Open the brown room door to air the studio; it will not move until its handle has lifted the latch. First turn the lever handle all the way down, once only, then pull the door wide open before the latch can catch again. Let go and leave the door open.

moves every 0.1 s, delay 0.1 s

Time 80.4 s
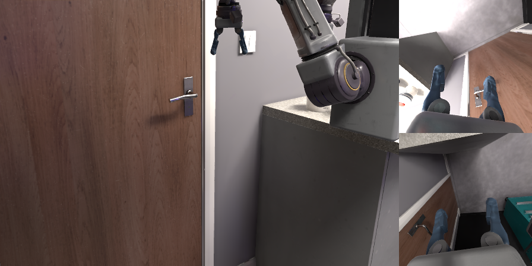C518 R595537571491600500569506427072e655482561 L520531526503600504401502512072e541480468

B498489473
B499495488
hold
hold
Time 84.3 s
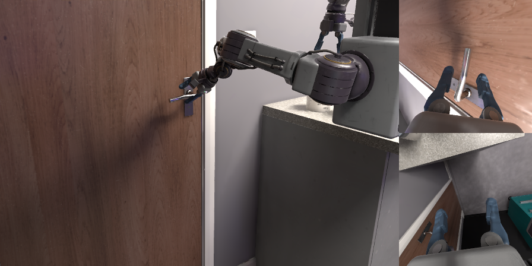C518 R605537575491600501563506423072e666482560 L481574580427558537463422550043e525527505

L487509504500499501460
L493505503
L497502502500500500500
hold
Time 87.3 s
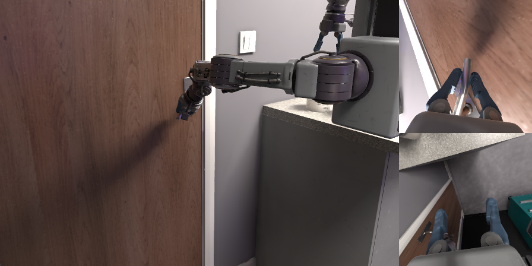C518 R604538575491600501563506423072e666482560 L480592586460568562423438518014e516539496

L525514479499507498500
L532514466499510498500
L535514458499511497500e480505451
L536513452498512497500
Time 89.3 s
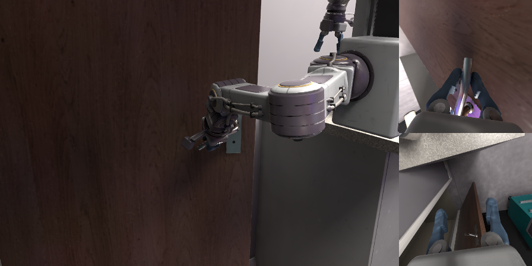C518 R605537575491600501563506423072e666482560 L504587491485567572468428561014e541539401

L488497438500510510500
L486497439500509509500
L484497439500509509500
L482497439501510508500
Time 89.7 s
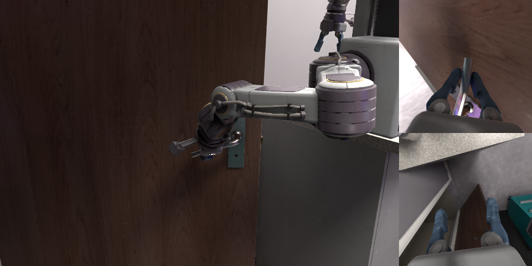C518 R605537575491600501563506423072e666482560 L501585469488565575486424564014e557535395

L480498440501510507500
L478499443501509505500
L478500447500509504500
L480500456500507503500
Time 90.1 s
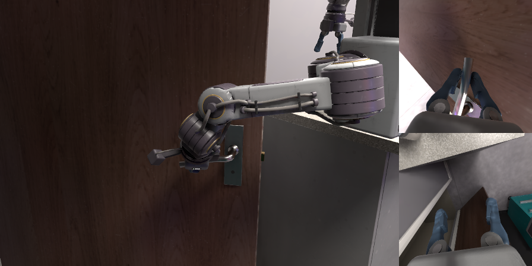C518 R605537575491600501563506423072e666482560 L494582444494563577503423563014e554526397

L482501465500506502500
L487502477500504501500
L491503486
hold
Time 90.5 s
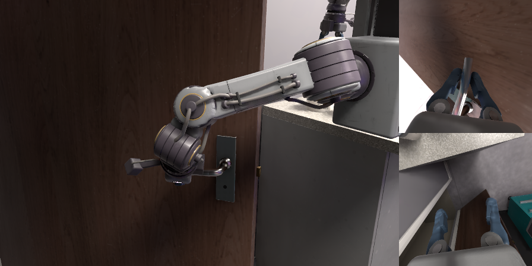C518 R605537575491600501563506423072e666482560 L489582431498562578510422562014e547522400

L497504500499500500500
hold
hold
L498503502
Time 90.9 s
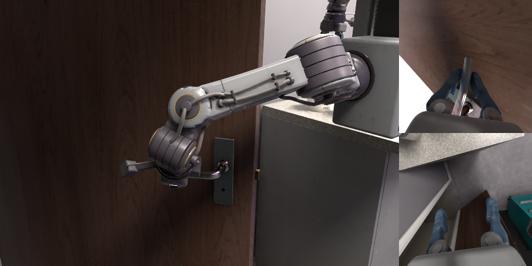C518 R605537575491600501563506423072e666482560 L488582430499562578510422562014e545522401

hold
L498503503
L498503504 B500501500
B499502500
L498503505
L498503506 B498502501
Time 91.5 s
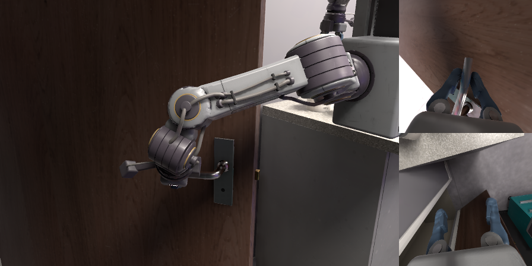C518 R605537574492600501563506423072e666482560 L488582429499562578511422562014e545522401

L499503507 B498502501
L499503507 B498503500
L500503508 B498503500
L500503509 B497504501
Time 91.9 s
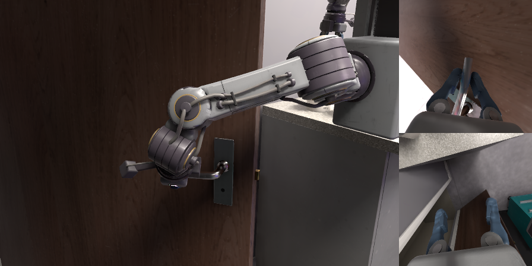C518 R604537573492600501564506423072e665482558 L488582429499563578510422562014e545522399

L500503509 B497505501
L500503509 B497505501
L500503510 B496505500
L500503511 B496505500
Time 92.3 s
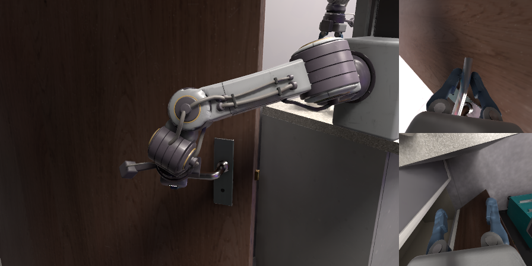C518 R603537571491600501564506423072e665482556 L488582429499563578510423562014e546522396

L501503512 B496506501
L501503513500501500500 B496506501
L501503513 B495507501
L501503514 B495507501
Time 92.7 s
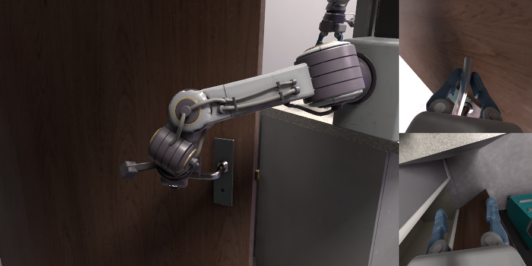C518 R602538568492600501564506423072e664482554 L488582429498563578510423563014e547523392

L501502515 B494508501
L501502516500501500500 B494508501
L501502516 B494509501
L501502516 B494509502
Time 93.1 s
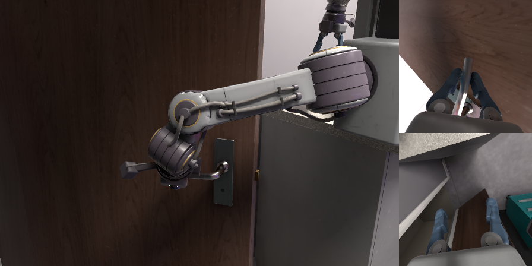C518 R600538563492600501564506424072e662482549 L488582429498563578510423563014e547525386

L501502517 B494509502
L501502517 B493509501
L502502518500501500500 B493510501
L502502519 B493510501
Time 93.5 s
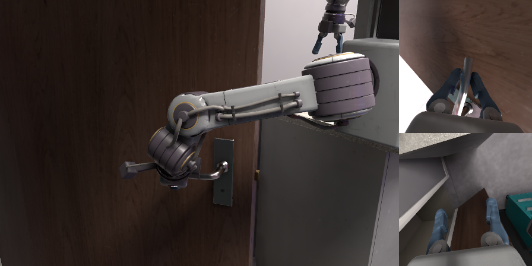C518 R599537559492600501564506424072e660482545 L488582429498563578510423563014e547526382

L502502519 B493510502
L502502520 B492511502
L502502520 B492511502
L502502520 B492511501
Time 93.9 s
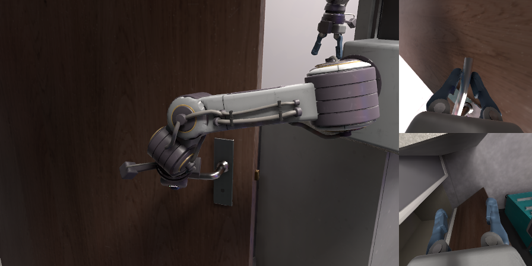C518 R597537553492600501565506424072e658482540 L488582429498563578509423563014e546527376

L502502520500501500500 B492512501
L502502521 B491512502
L502502521 B491512502
L502502522 B491512502
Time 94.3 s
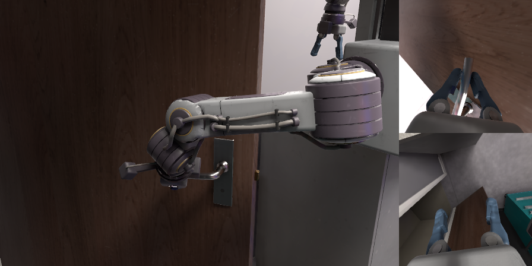C518 R595538547492600500565506424072e656482534 L488582429499563578509423563014e545529370

L503502523500501500500 B491513502
L503502523 B491513502
L503502523 B491513502
L503502523500501501500 B491513502
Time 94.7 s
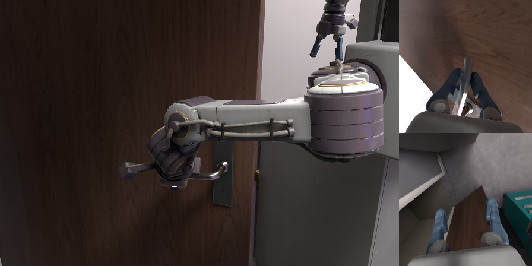C518 R592538541492600500566506425072e654482528 L488582429499563578509423563014e542531363

L503502524 B490514502
L503502524 B490514502
L502502524 B490514502
L503502524500502500500 B490514502
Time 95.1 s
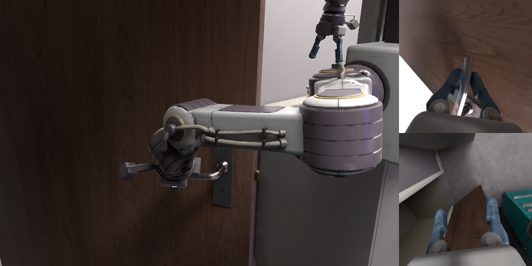C518 R589538533492600500566506425072e651482520 L488582429498563578509423563014e538533354

L503502524 B490514502
L503502524 B490514502
L503502524 B490514502
L503502525 B490514502
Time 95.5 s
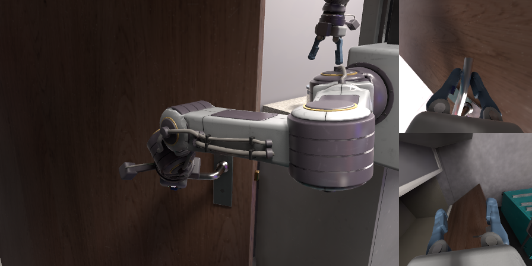C518 R587538526492600500567506426072e649482515 L488582429499563578509423563014e535534349

L503502525 B490514502
L502502525 B490515502
L502502525 B489515502
L502502525500501501500 B489515502
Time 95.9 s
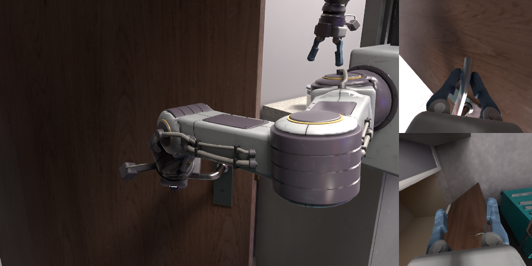C518 R585537519492600500567506426072e647482508 L488582429499563578509423563014e529535343

L502502525 B490514502
L502502525 B490514502
L502502525 B490514502
L502502525500501500500 B490515502
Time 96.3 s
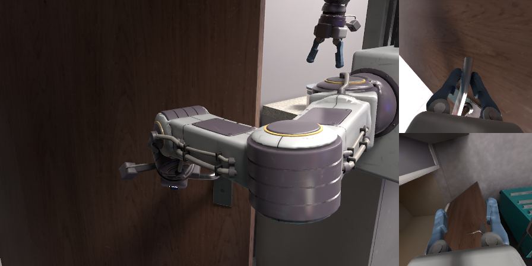C518 R582538510492600500568506427072e644482498 L488582429498563578509422562014e521537336

L502502525 B490515502
L502502524 B489514502
L501502524500501501500 B489514502
L502502524 B490514502
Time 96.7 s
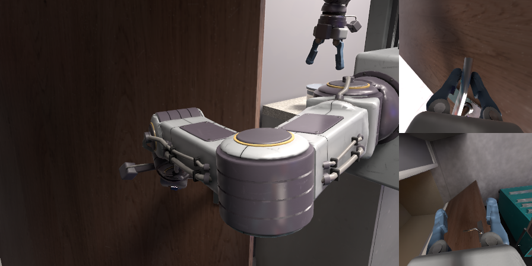C518 R580538503492600500568506427072e642482493 L488582429499563578509422562014e515537333

L502502524 B490514502
L502502524 B490514502
L502502524 B490514502
L501502523499501500500 B491514502
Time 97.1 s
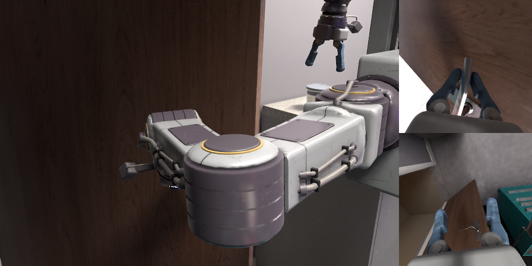C518 R577538495492600500568506427072e639482484 L488582429498563578510422562014e506538330

L501502523 B491513502
L501502523 B490513502
L500502523500500501500 B490513502
L501502522 B491513502
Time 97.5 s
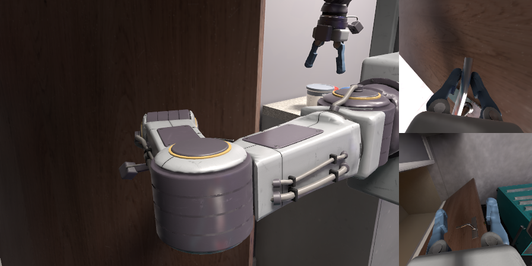C518 R575537489492600500569506428072e638482479 L488582429499563578510423562014e501538329

L501502521 B491513502
L500502521 B491513502
L500502520 B491512502
L500502520499501500500 B492512502
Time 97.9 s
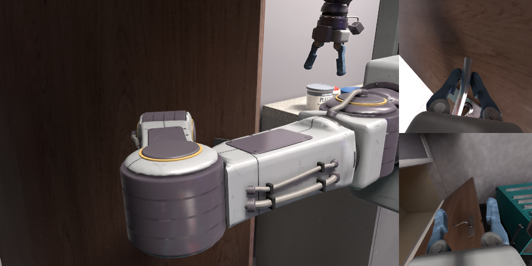C518 R573538482492600500569506428072e636482473 L488582429499563578510422562014e494538327

L500502520 B492512502
L500502520 B492512502
L499502519 B492511501
L499502519 B492511501
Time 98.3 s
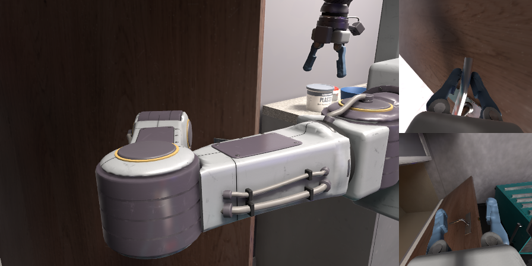C518 R571538475492600500570506429072e633482465 L488582429499563578510423562014e488538327

L499502518 B492510502
L499502518 B493510502
L499502517 B493510501
L499502517500500500500 B493510501
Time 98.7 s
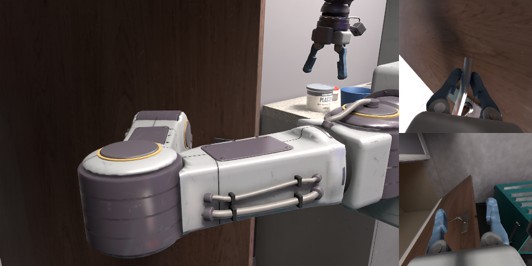C518 R570537470492600500570506429072e632482460 L488582429499563578510423562014e485538327

L499502516 B493509502
L499502515 B494509502
L498502515 B494508501
L498502514 B494508501
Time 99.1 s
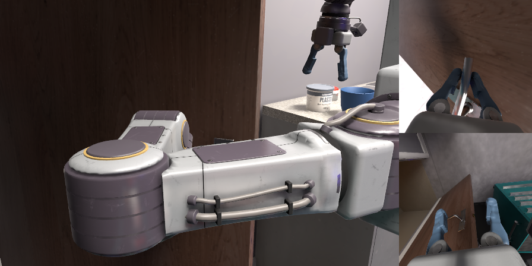C518 R568537465492600500570506429072e631482457 L488582429499563578510423562014e483538328

L498502514 B495508501
L498502513 B495508501
L497502513 B495507501
L497502512 B495506501
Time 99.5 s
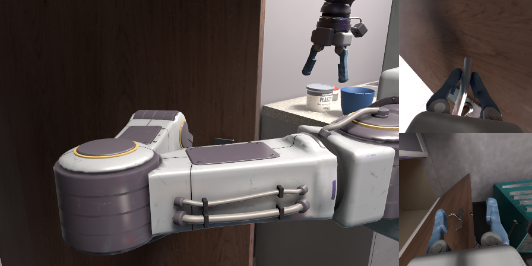C518 R567538461492600500571506429072e629482452 L488582429499563578510422562014e480538328

L497502511 B496506501
L497502511 B496506501
L497502510 B496505501
L496502509 B496505501
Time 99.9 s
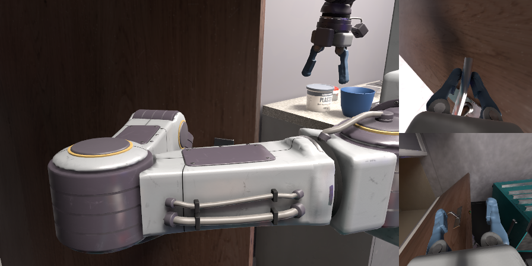C518 R566537458492600500571506430072e629482450 L488582429499563578510422562014e479538328

L497502509 B497504500
L496502508 B498504500
L496502508500500500500 B498504501
L496502507 B498503501
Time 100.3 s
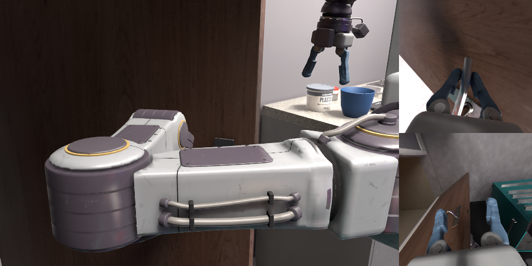C518 R566537456492600500571506430072e628482447 L488582429499563578510422562014e478537328

L495502506 B498502500
L495503506 B498502500
hold
L495503503 B499501500
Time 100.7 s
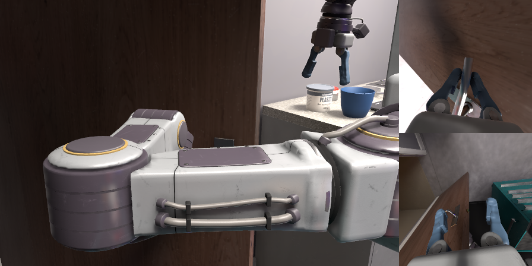C518 R566538455492600500571506430072e628482446 L488582429499563578510422562014e478537329

L495503503
hold
hold
L495502498500501500500
L491503495
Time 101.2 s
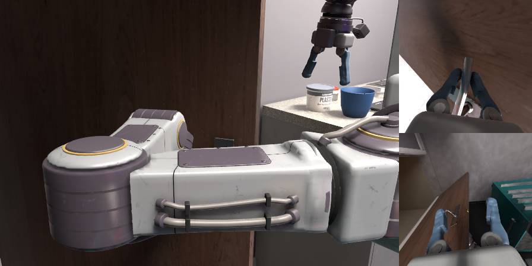C518 R566538454492600500571506430072e628482446 L488582429500563578510422562014e478537329

L486504487500503501500
L482504479500504501500
L477503470500505502500
L472503463501506503500
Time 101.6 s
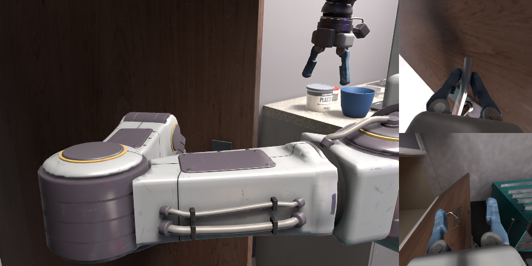C518 R566537455492600500571506430072e628482446 L486582425503562578513422561014e478537323

L467502457501507504500
L463501454502508505500
L461501453503509506500
L460500454503509506500
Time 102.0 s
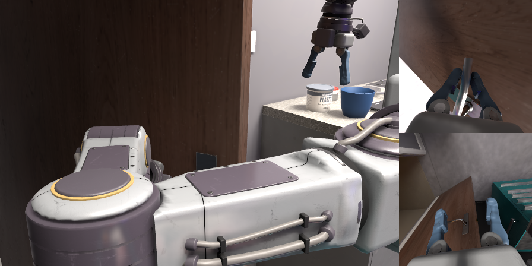C518 R566538454491600500571506430072e628482446 L475581407511561579524422557014e485537305

L459500456503509506500
L458500458503509506500
L457500459503509505500
L456501460503509505500
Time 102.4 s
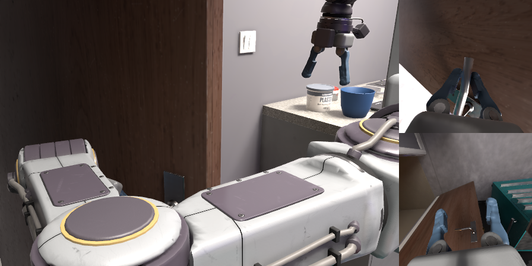C518 R565538454491600500571506430072e628482446 L464580392517559579534421551014e488538299

L457501464502509504500
L460502468501508502500
L466503476501507501500
L473503482501505500500
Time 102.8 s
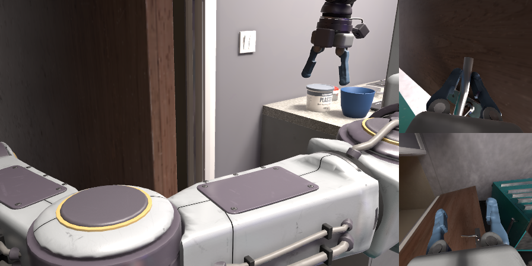C518 R565537454491600500571506430072e628482446 L449579377525558578544422544014e486536303

L481503490500503501500
L487503495
L492503499
hold
